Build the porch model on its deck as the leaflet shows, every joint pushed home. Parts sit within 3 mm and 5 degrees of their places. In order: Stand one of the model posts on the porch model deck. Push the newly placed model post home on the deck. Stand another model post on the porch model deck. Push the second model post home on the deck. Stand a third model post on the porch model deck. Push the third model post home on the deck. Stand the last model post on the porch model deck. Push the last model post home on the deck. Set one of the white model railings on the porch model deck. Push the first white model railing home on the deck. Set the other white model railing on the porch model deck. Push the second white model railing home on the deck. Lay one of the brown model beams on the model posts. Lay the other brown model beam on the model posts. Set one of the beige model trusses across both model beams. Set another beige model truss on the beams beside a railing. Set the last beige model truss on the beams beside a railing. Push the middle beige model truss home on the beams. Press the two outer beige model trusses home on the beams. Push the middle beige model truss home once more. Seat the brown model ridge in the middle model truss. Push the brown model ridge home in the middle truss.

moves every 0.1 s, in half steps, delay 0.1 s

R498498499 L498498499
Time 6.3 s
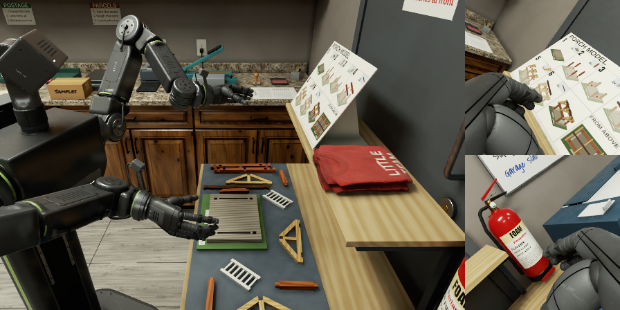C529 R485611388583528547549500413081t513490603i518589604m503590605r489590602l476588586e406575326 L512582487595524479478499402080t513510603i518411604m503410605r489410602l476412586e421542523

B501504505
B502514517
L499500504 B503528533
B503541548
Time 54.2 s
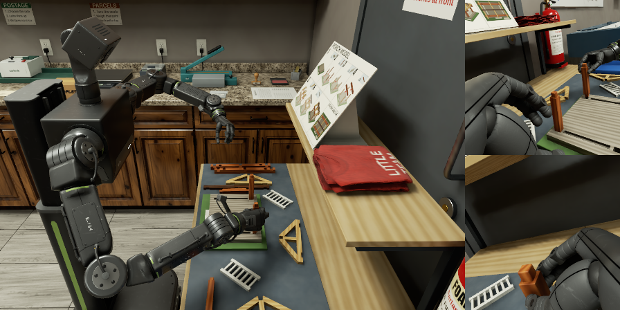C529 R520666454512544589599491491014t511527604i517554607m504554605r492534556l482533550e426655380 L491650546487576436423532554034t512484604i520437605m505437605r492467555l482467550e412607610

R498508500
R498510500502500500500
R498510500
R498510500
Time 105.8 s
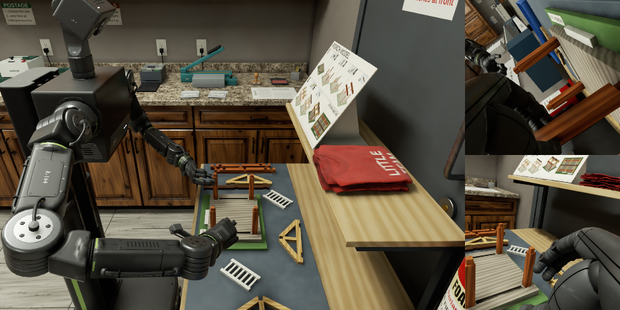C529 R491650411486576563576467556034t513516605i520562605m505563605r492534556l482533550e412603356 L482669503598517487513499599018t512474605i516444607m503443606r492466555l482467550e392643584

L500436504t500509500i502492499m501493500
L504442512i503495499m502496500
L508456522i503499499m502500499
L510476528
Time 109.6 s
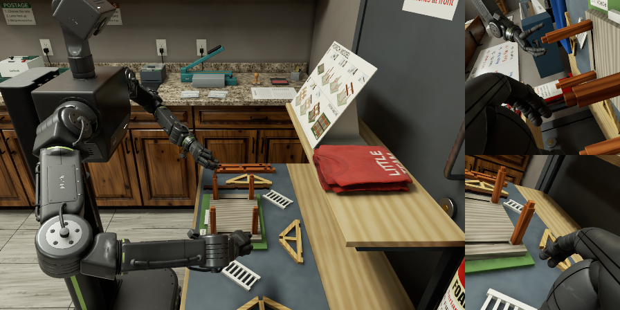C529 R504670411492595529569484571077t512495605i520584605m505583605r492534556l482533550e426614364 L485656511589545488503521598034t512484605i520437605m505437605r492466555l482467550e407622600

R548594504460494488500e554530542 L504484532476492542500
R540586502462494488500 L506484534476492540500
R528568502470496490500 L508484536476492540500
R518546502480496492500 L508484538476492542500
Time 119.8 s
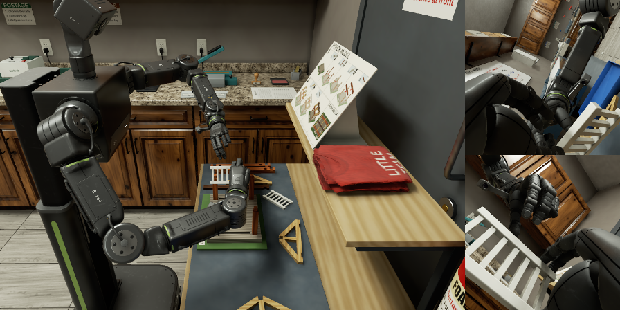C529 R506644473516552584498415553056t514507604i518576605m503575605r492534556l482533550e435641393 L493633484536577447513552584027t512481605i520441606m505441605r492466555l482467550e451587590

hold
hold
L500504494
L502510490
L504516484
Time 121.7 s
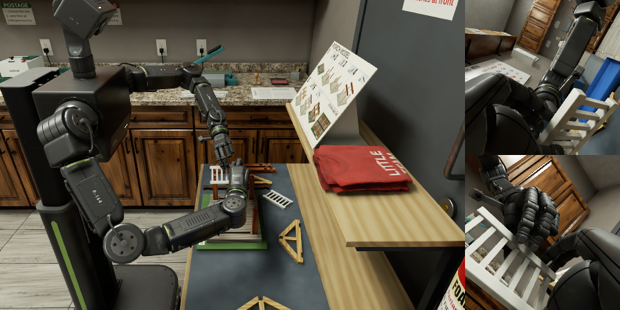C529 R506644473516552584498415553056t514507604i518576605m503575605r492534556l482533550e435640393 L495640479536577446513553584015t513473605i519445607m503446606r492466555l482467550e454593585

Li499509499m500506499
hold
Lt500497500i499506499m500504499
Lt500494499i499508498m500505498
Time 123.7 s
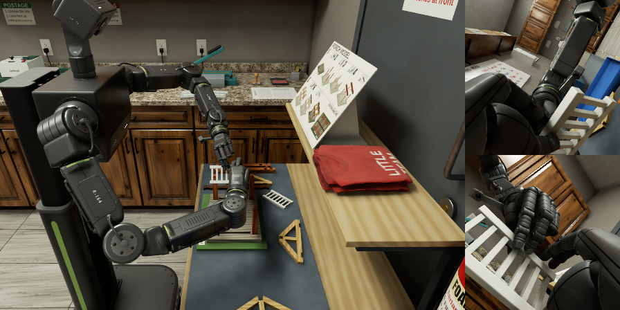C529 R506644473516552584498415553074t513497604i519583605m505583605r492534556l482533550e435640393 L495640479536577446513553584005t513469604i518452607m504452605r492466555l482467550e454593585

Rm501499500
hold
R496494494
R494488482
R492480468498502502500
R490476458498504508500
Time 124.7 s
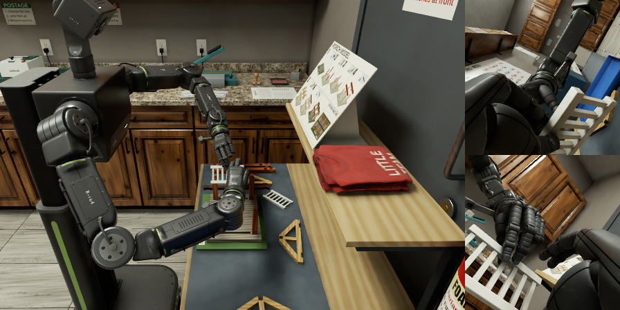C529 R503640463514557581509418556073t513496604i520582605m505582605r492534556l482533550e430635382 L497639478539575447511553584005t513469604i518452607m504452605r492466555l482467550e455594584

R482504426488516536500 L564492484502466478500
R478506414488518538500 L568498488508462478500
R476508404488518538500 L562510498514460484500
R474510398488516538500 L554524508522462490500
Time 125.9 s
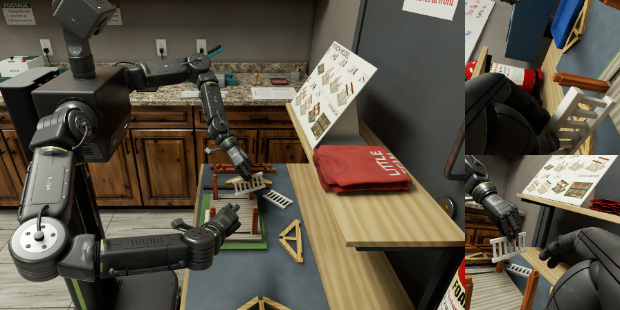C529 R493647417491575566569457558073t513496604i520582605m505582605r492534556l482533550e412608358 L513656485552585496483515597005t513469604i518452607m504452605r492466555l482467550e466580569

R492516476494506514500 L452554538518524526500
R496508490 L458552544512522522500
L468552550506516516500
L480552556504510510500
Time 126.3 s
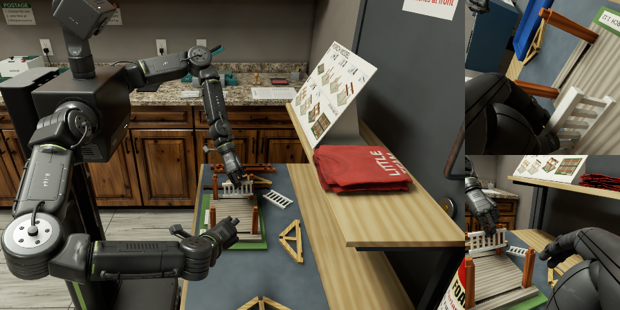C529 R492650411486576564576467556073t513496604i520582605m505582605r492534556l482533550e412605357 L504667493537593500496501600005t513469604i518452607m504452605r492466555l482467550e467574565

L488546554
L492534544
L496522530
L498510516
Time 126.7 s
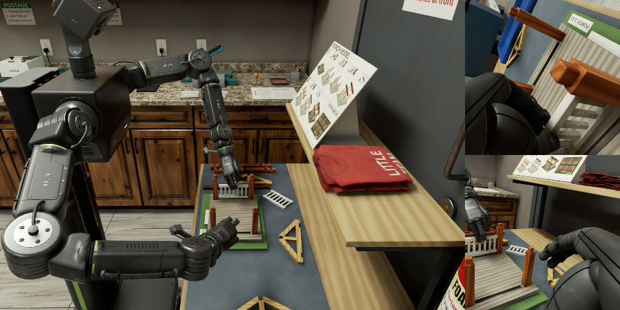C529 R492650411486576564576467556073t513496604i520582605m505582605r492534556l482533550e412605357 L502674501534594500499500600005t513469604i518452607m504452605r492466555l482467550e465578569

L498504508
hold
hold
hold
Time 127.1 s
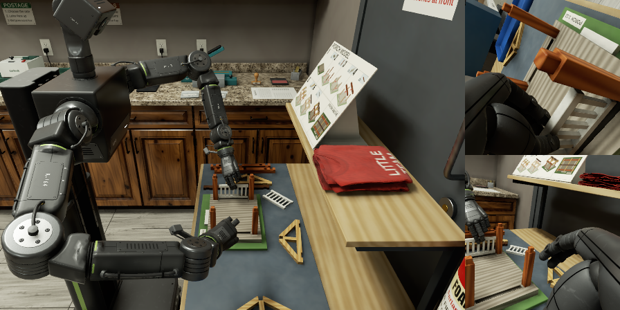C529 R492650411486576564576467556073t513496604i520582605m505582605r492534556l482533550e412605357 L502675502534594500499500600005t513469604i518452607m504452605r492466555l482467550e465579570

hold
hold
R496498504
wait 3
R498498502 L498500502500502498500
L498502502
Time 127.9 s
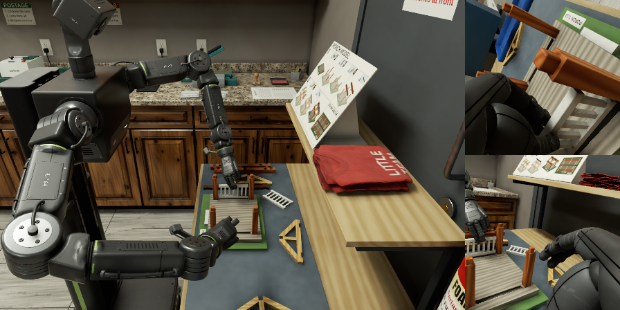C529 R491650411486576564576467556073t513496604i520582605m505582605r492534556l482533550e411605357 L502675502534594500499500600005t513469604i518452607m504452605r492466555l482467550e465579570

L498506502502504498500
L498508502502504498500
L498508502
L498508502
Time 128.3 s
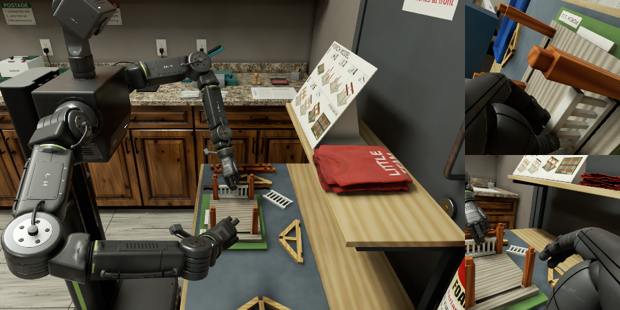C529 R492650411486576564576467556073t513496604i520582605m505582605r492534556l482533550e411605357 L502677502535594500502499600005t513469604i518452607m504452605r492466555l482467550e465580570

hold
hold
hold
Lt499499500i500505498m500501500
Li500502499m500501500
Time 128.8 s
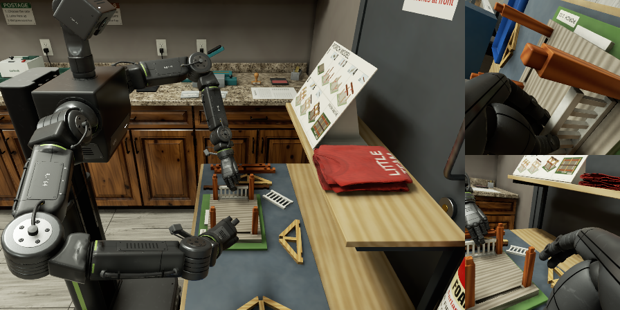C529 R492650411486576564576467556073t513496604i520582605m505582605r492534556l482533550e411605357 L502677503535594500502499600005t513470605i518452607m504451605r492466555l482467550e465580570

Lt500501500i500499500m500499500
L498496502i499498500
L492484502t500501499i499498500m500498500
L488472500500498500500t500502500i499497500m500497500
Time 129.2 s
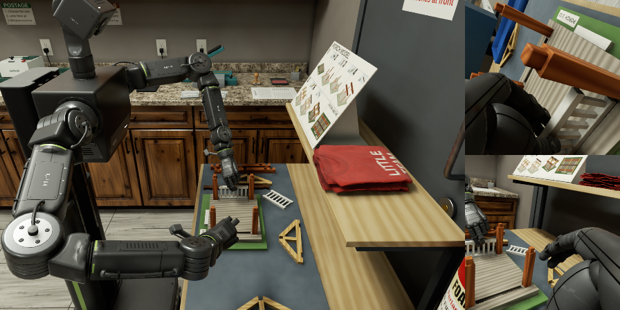C529 R492650411486576564576467556073t513496604i520582605m505582605r492534556l482533550e411605357 L501677503535594500502499600009t513472605i517450607m504450605r492466555l482467550e465580570

L484464500498490502500t500505500i499494500m500494500
L486466500496482504500t500509500i501489499m500489500
L490472502494472506500i502492499m501492500
L494482502494464506500i503495499m501496500
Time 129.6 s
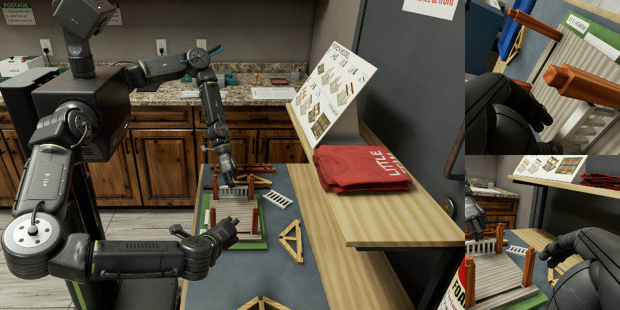C529 R491650411486576564576467556073t513496604i520582605m505582605r492534556l482533550e411605357 L499672502534594502495500600023t513478605i517443606m504442605r492466555l482467550e464576571

L498488502492460506500i502499500
L500494502492456506500
L502494500492456508500
L502494502492456508500
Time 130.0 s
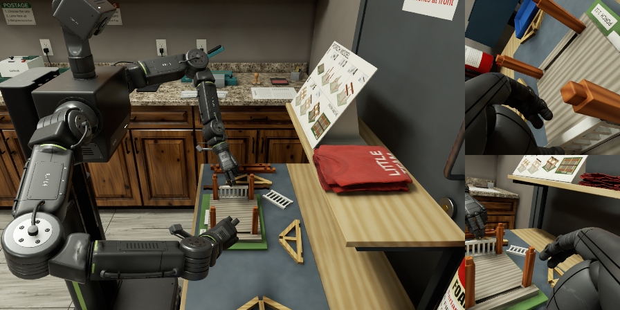C529 R492650411486576564576467556073t513496604i520582605m505582605r492534556l482533550e411605357 L499670502529595505471504596028t513481604i519440606m505440605r492466555l482467550e462578575

L502494500492456508500
L502494502490456506500
L504494502490456506500
L504494502492456506500e498520504
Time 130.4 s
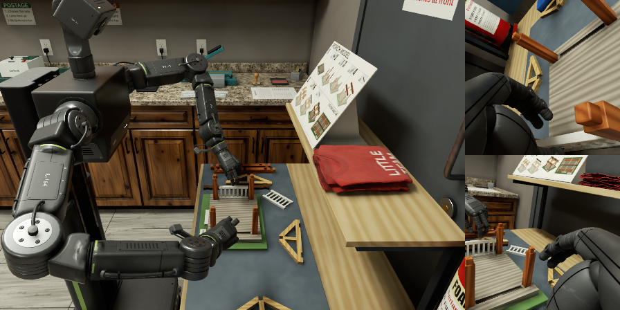C529 R492650411486576564576467556073t513496604i520582605m505582605r492534556l482533550e411605357 L500669502523597507447506585028t513481604i519440606m505440605r492466555l482467550e461583578

L504494502492454508500
L502494500492454508500
L502496500492456508500
L502496502492456506500
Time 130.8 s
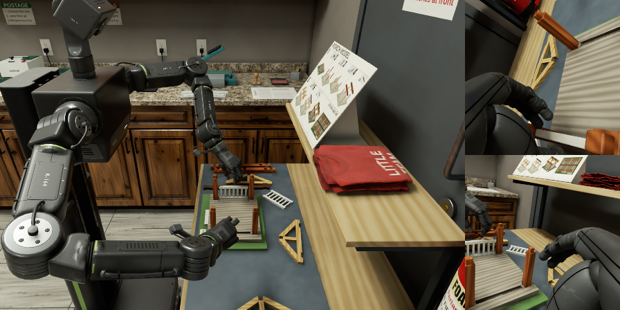C529 R492650411486576564576467556073t513496604i520582605m505582605r492534556l482533550e411606357 L501668503516598508426507567028t513481604i519440606m505440605r492466555l482467550e461587578

L502498502492456506500e506518488
L504498502492456506500
L504498502492456508500
L504500502492456508500
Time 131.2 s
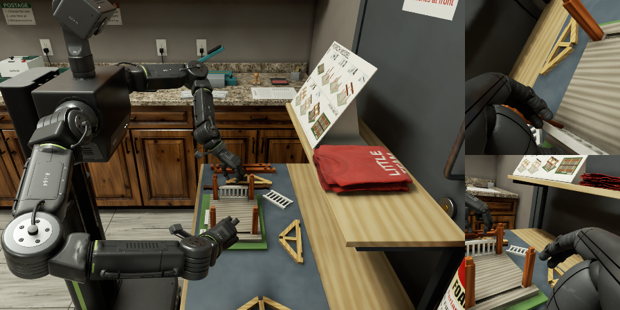C529 R492650411486576564576467556073t513496604i520582605m505582605r492534556l482533550e412605357 L501668503509599506409506542028t513481605i519440606m505440605r492466555l482467550e461591576

R498498502 L502502502492456508500
L502502502492456506500e510514480
L502506502492456506500
L502506502492458506500
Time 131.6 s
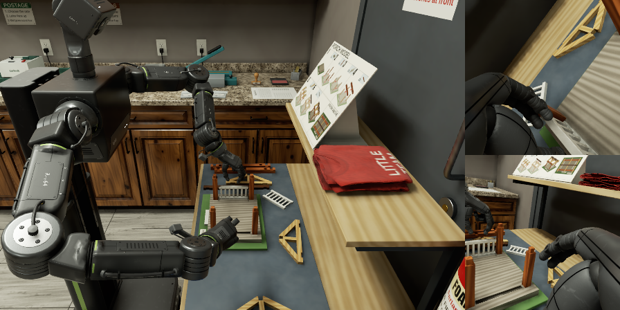C529 R492650411486576564576467556073t513496604i520582605m505582605r492534556l482533550e412605357 L502669503504600504402503520028t513481604i519440606m505440605r492466555l482467550e462593574

L500510502494464506500
L500512502496474504500
hold
L498506502498494500500
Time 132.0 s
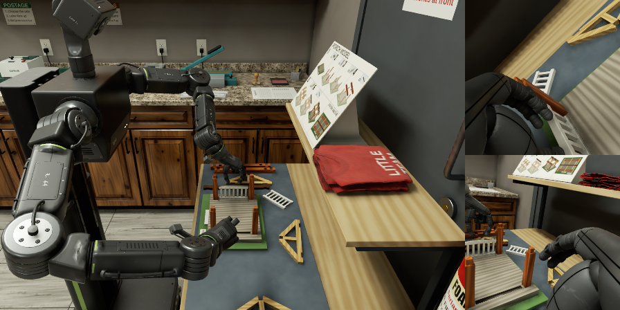C529 R492650411486576564576467556073t513496604i520582605m505582605r492534556l482533550e412605357 L502671502500600500400500499028t513481604i519440606m505440605r492466555l482467550e464597571

hold
L498500502
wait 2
L498508504
L498516504500500502500
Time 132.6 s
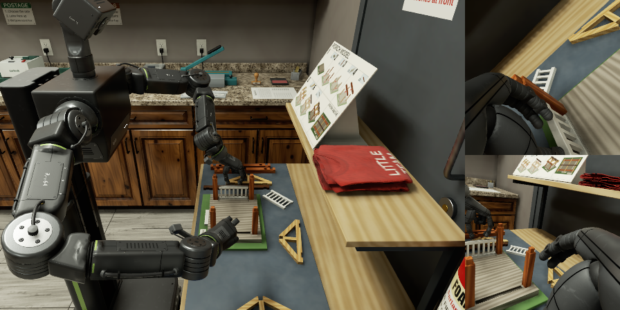C529 R492650411486576564576467556073t513496604i520582605m505582605r492534556l482533550e412605357 L502671502500600500400500499028t513481604i519440606m505440605r492466555l482467550e463597571

L496520504
L498518502
L498516502
L498516502
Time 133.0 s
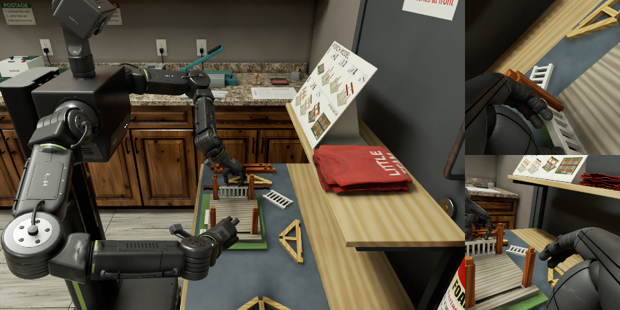C529 R492650411486576564576467556073t513496604i520582605m505582605r492534556l482533550e412605357 L502674503500600500400500498028t513481604i519440606m505440605r492466555l482467550e463599571

L498516502
L498518502
L498520502t500499500i501500500
L498524502e502508494
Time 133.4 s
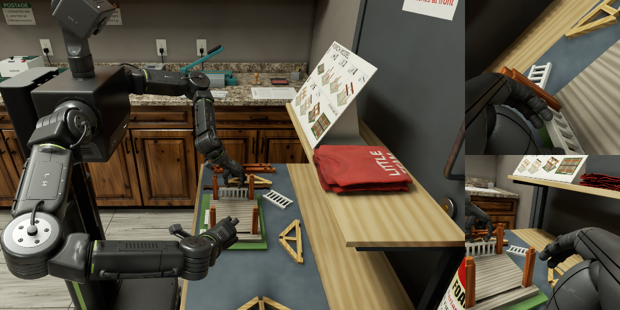C529 R491650411486576564576467556073t513496604i520582605m505582605r492534556l482533550e412605357 L502675503500600500400500499029t513482604i519441605m505440605r492466555l482467550e463600570

L498526504e502508494
Li501500500
L498522504
L498518504
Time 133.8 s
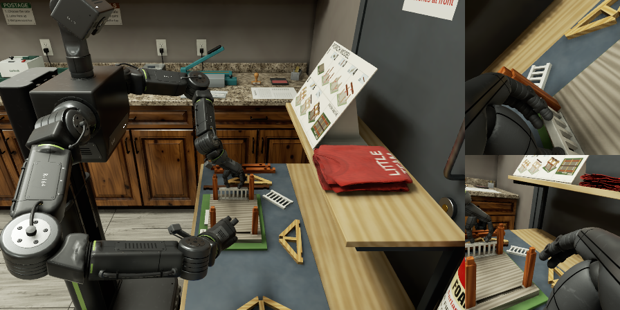C529 R491650411486576564576467556073t513496604i520582605m505582605r492534556l482533550e412606357 L502675502500600499400500498029t513482604i520440605m505440605r492466555l482467550e464599570

L498512504t500493499i499503500m500503499r500500499l500500499
L496506504t500487497i499506499m500506498r500500497l501500498
L496504504t501483496i499508499m500508498
Lt501488497m500505499l501500498
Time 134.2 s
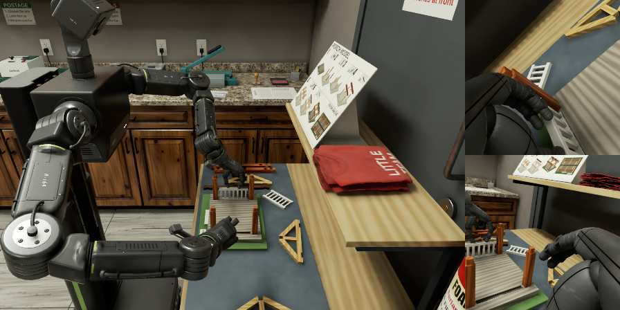C529 R492650411486576564576467556073t513496604i520582605m505582605r492534556l482533550e412606357 L502675503500600500400500498019t513474603i520442605m505444604r492466554l482467549e463599570

Lt499509503i500497501m501495502r500500502l500500501
Lt499513503r500500502
Li501493501
L498504502t500507501i501494501r500500501l500500501
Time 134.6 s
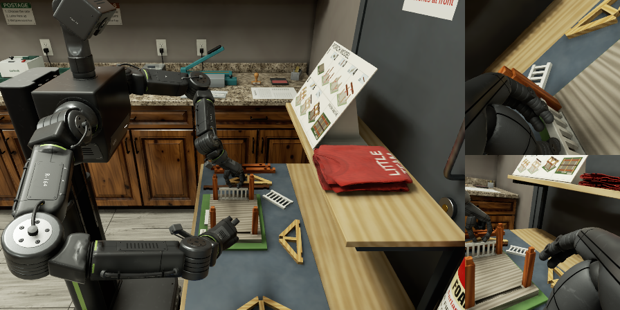C529 R491650411486576564576467556073t513496604i520582605m505582605r492534556l482533550e412605357 L502675503500600500400500498018t513475604i519444605m505443605r492466554l482467549e463599570

L500498502t500509501i501491501m500496500r500500501
L498488502t500515500i501485500m500491499
L500462502t500521500i500478499m500486500
L502428502t500518500i500481499m500483500e502456512
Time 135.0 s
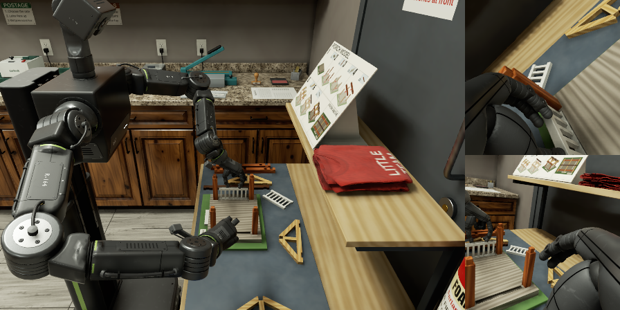C529 R492650411486576564576467556073t513496604i520582605m505582605r492534556l482533550e412606357 L502675503500600500400500498036t513485605i520435606m506437605r492466555l482467550e463599570

L508400504t500512500i499489500m500486500e502438514
L516384506t500505500i500497500e500432514
L528386508500498500500e502422510
L540396512500492500500i500502500e502416500
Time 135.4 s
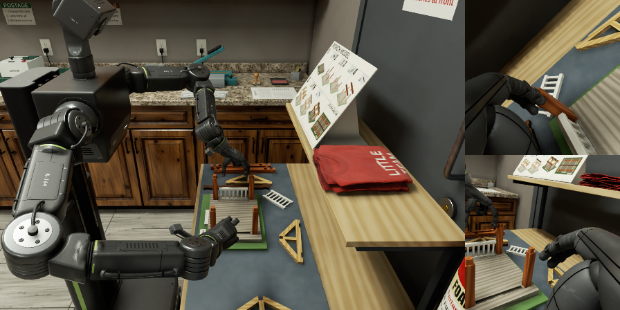C529 R491650411486576564576467556073t513496604i520582605m505582605r492534556l482533550e411605357 L504658503500600500400500498072t513503605i520417605m506419605r492466555l482467550e463587573

L552416514500484500500e508424482
L562438516500474500500e512436470
L570468518500466500500e516464464
L576498520500460500500e522490454
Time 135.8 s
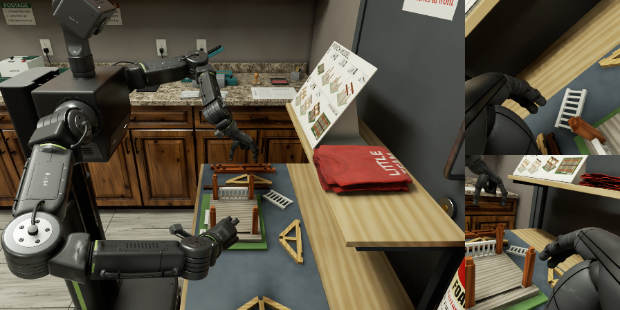C529 R492650411486576564576467556073t513496604i520582605m505582605r492534556l482533550e412605357 L513644505500600500401499488072t513503605i520419605m506419605r492466555l482467550e465576570

L578528520500458500500e526502444
L580554522502456498500e530518432
L578572522502456498500
L572590520502456498500
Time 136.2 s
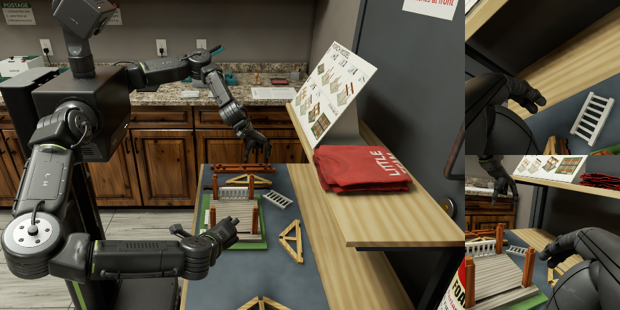C529 R492650411486576564576467556073t513496604i520582605m505582605r492534556l482533550e411605357 L527649509499600500407499464072t513503605i520419605m506419605r492466555l482467550e470578560

L564604518500458498500
L554614518500462498500
L544616514500466498500
L534614512500470498500
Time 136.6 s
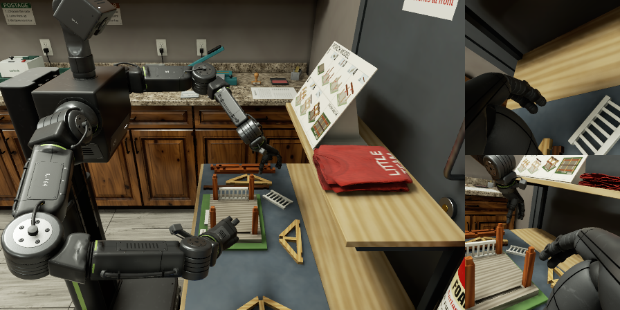C529 R492650411486576564576467556073t513496604i520582605m505582605r492534556l482533550e411605356 L539667512499600500418499442072t513503605i520419605m506419605r492466555l482467550e473592548

L526608508500474498500
L516600508502482498500
L508584506502488498500
L502562504
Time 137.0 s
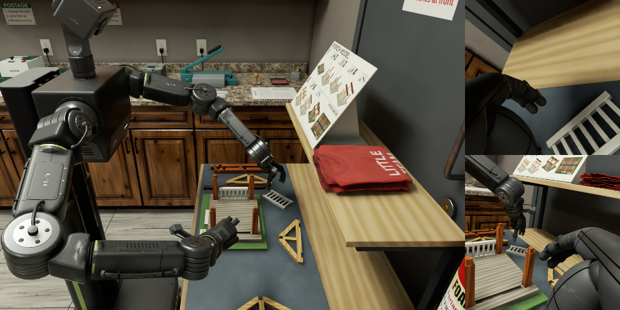C529 R492650411486576564576467556073t513496604i520582605m505582605r492534556l482533550e411605356 L544684513498600500427499431072t513503605i520419605m506419605r492466555l482467550e471607535

L498538502
hold
L496506504500500498500
hold
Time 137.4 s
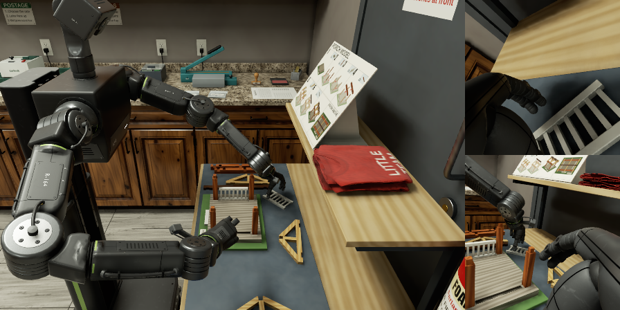C529 R492650411486576564576467556073t513496604i520582605m505582605r492534556l482533550e411605357 L544691513499600500429500430072t513503605i520419605m506419605r492466555l482467550e469611531

hold
hold
L498504500
L498512500
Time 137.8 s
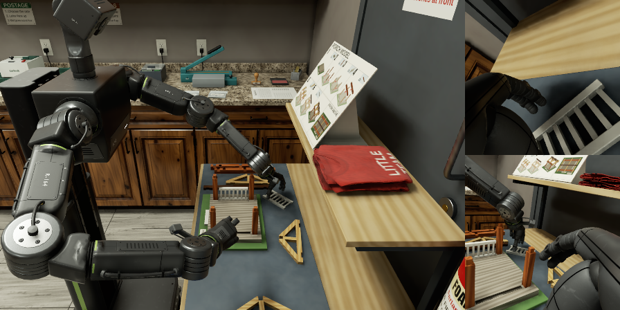C529 R492650411486576564576467556073t513496604i520582605m505582605r492534556l482533550e411605357 L544691513500600500429500430072t513503605i520419605m506419605r492466555l482467550e469611531

L498520498
L496524500498502498500
L496520500
L496516502
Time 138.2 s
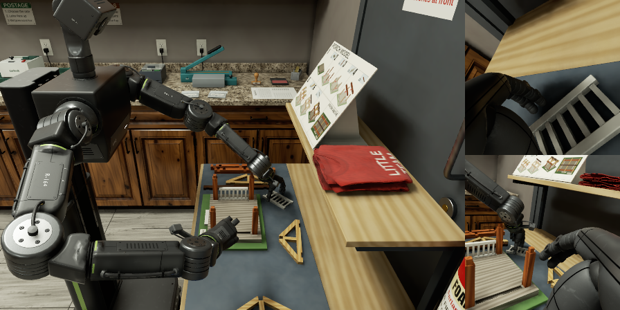C529 R492650411486576564576467556073t513496604i520582605m505582605r492534556l482533550e411605357 L544695512500600500428500430072t513503605i520419605m506419605r492466555l482467550e467615527

L496508502500500500500
hold
L496502502
Lm499499501
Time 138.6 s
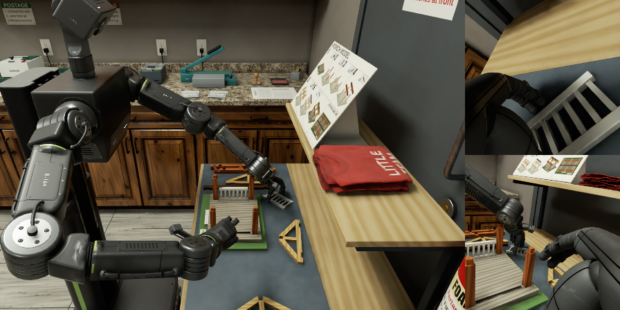C529 R491650411486576564576467556073t513496604i520582605m505582605r492534556l482533550e411605357 L544696512500600500428500430071t513503605i520419605m506419605r492466555l482467550e467616525

Lm499498501
hold
Lt501490500i498509500m498501500
Lm498513500
Lt501492500
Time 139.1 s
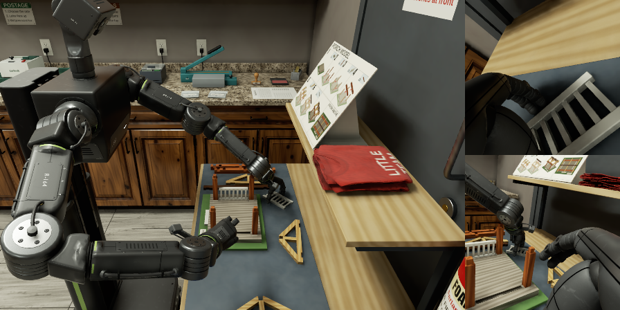C529 R491650411486576564576467556073t513496604i520582605m505582605r492534556l482533550e412605357 L545696512500600500428500430069t513501605i520420605m505419605r492466555l482467550e466616525

Lt501493499
Lt501492499i499504500m499506500
Lt501490499i498506501
Lt501489499i498508501
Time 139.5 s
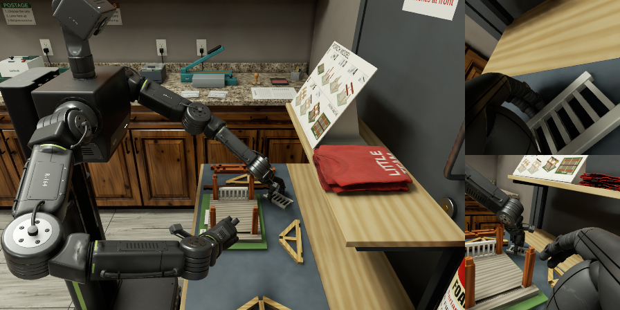C529 R492650411486576564576467556073t513496604i520582605m505582605r492534556l482533550e412605357 L545696513500600500428500430056t514495604i518426605m503426605r492466555l482467550e467616525

Lt501487500i499509501
Lt500487501i500511500
hold
hold
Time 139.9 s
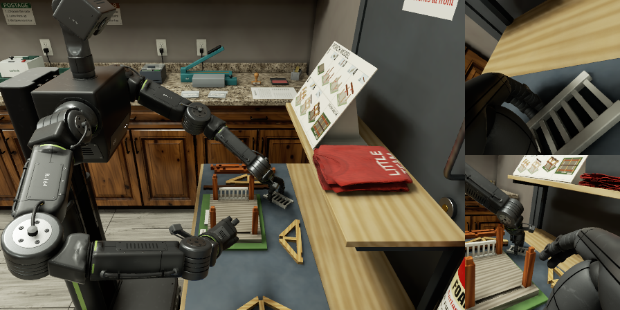C529 R491650411486576564576467556073t513496604i520582605m505582605r492534556l482533550e412605357 L545696512501600500428501431055t515495605i517426606m502426605r492466555l482467550e467616525

hold
Lt498498499i501503499
Li502502499
Lt497496498i503501499
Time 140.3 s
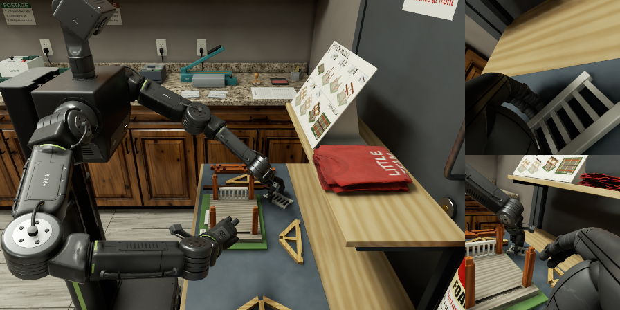C529 R492650411486576564576467556073t513496604i520582605m505582605r492534556l482533550e412605357 L545696513500600500428500430056t514496605i517427605m503427605r492466555l482467550e467616525

L494496502t498492498i502503499
L494490502t499490499i501504500
L494476502t500489500i499507501
L496464502
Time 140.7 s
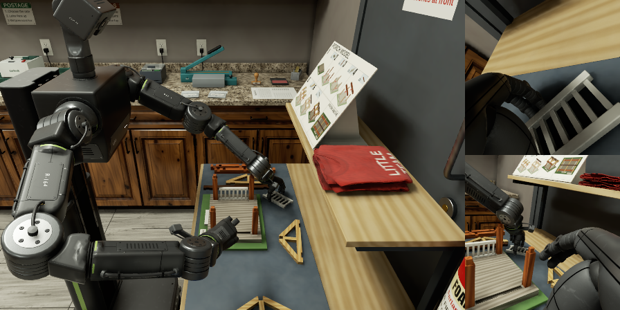C529 R492650411486576564576467556073t513496604i520582605m505582605r492534556l482533550e411605357 L544695512500600500428500431056t512494604i519426605m502426605r492466555l482467550e467615527

L496460504
L496466502t499498501i498502500m500506500
L496478502t499496501i497503499m500507499
Lt500494502i497504500m499508499
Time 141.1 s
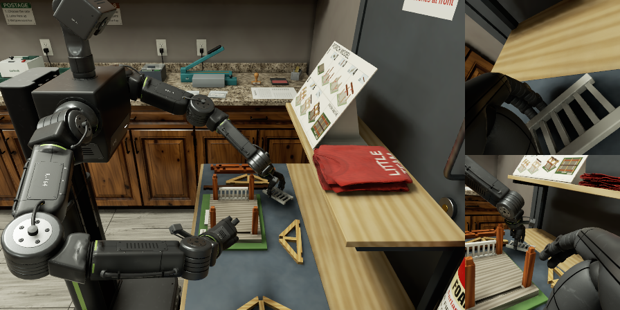C529 R492650411486576564576467556073t513496604i520582605m505582605r492534556l482533550e411605357 L544690513500600500428500430057t512497604i518427605m502427606r492466555l482467550e469611532

Lt500489502i498504500m499508499
Lt501485501i500504500m500508499
Lt501484500i502503500
hold
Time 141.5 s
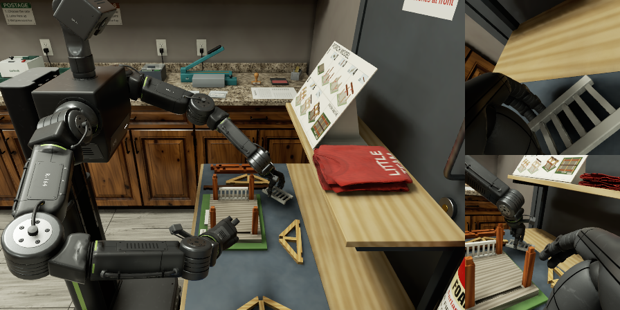C529 R492650411486576564576467556073t513496604i520582605m505582605r492534556l482533550e411605357 L544689513500600500428500430055t512497606i516428605m501429605r492466555l482467550e470610533

hold
R498498504496498494500t500505501i500495501m500497500 L498480502492500500500
R496496506492496486500t500510501i500490501m500492500 L496458500484498500500
R496492512488494474500t500513500i500487500m500488500 L494428496472496498500
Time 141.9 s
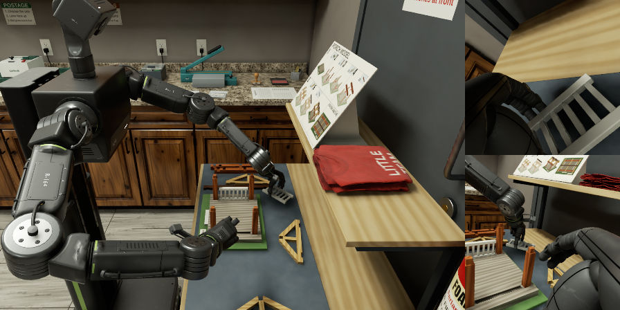C529 R492650412487577562575466557065t513500605i520578606m505579605r492534556l482533550e411605356 L544687512500600496428497430055t513496606i517427605m501428605r492466555l482467550e470608536

R496490520484494466500t500510500i500489500m500488500 L490408490464496498500e510438584
R498486526482492460500t500509500i500490500m500488500 L486400482458496498500e504438584
R500484532480492458500t500510500i500490500m500489500 L482402474456494498500e498448574
R500482538480490458500t500509500i500495500m500495500 L480410466454494498500e492462566
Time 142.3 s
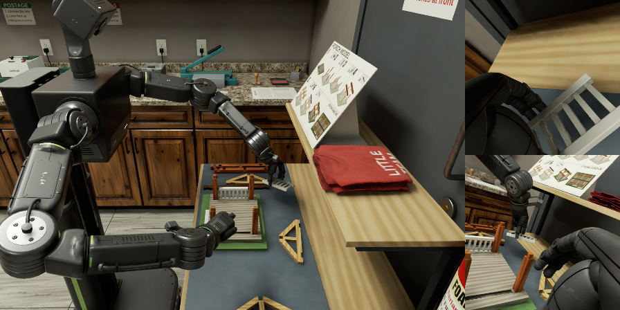C529 R492648415503584554564457564038t513513605i520564606m505564605r492534556l482533550e409603355 L543671509502597474430483430055t513496606i517427605m501428605r492466555l482467550e471598551

R502480544480490458500t500502500i500496500m500496500 L478418460454494498500e490470556
R502478550480490460500t500499500 L474428456454496498500
R504476554480492460500t500507499i499494499m500494499r500500499 L472434450454496498500
R506476556480492458500t500503500i500499500m500499500 L468444446454496498500
